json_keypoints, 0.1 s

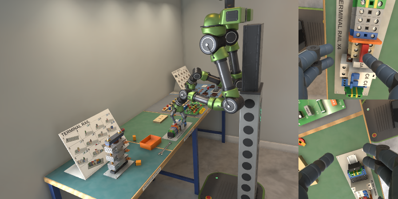R 359 -117 183, 0 0 -100, -97 26 0, 45, tips 0 -31 146, 12 31 147, -12 30 147. L 357 162 93, 0 0 -100, 100 -2 0, 45, tips 0 31 145, 12 -31 146, -12 -30 146. Base. Camera -264 1555 779, 50 -81 -31, -86 -49 -10
{"right": {"points": [358.9, -116.3, 302.9, 390.1, -125.2, 182.9, 327.5, -108.2, 182.9], "thumb": [0.0, -31.5, 145.5], "index": [11.5, 30.9, 146.8], "middle": [-11.5, 30.1, 146.7]}, "left": {"points": [358.0, 162.6, 212.7, 389.9, 161.4, 92.6, 325.1, 163.0, 92.9], "thumb": [0.0, 31.3, 145.4], "index": [11.5, -31.3, 146.3], "middle": [-11.5, -29.9, 146.1]}, "base": [0.0, 0.0, 0.000]}

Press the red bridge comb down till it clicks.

{"right": {"points": [359.1, -116.5, 302.8, 390.2, -125.2, 182.8, 327.6, -108.2, 182.9], "thumb": [0.0, -31.6, 145.5], "index": [11.5, 31.5, 146.8], "middle": [-11.5, 29.4, 146.4]}, "left": {"points": [351.4, 162.8, 203.4, 384.3, 161.7, 83.5, 319.3, 163.3, 83.3], "thumb": [0.0, 31.5, 145.4], "index": [11.5, -30.9, 146.2], "middle": [-11.5, -29.7, 146.0]}, "base": [0.0, -0.2, 0.000]}
